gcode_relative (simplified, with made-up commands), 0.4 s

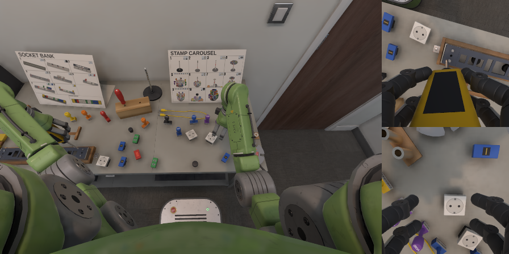R 466 -159 126, 0 0 -100, -84 54 0, 64, tips 18 -40 147, 18 40 146, -18 40 146, -18 -40 146. L 389 524 226, 1 -1 -100, -23 97 -1, 33, tips 18 25 146, 18 -24 145, -18 -22 145, -18 29 145. Base. Camera 98 1 805, 49 -1 -87, -2 -100 0

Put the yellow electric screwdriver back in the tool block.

T1 G91 G1 X0.1 Y-0.3 Z-0.1 A0.0 B0.0 C0.0 S63.9
T2 G91 G1 X80.0 Y-66.2 Z15.9 A-0.2 B0.1 C24.7 S18.2
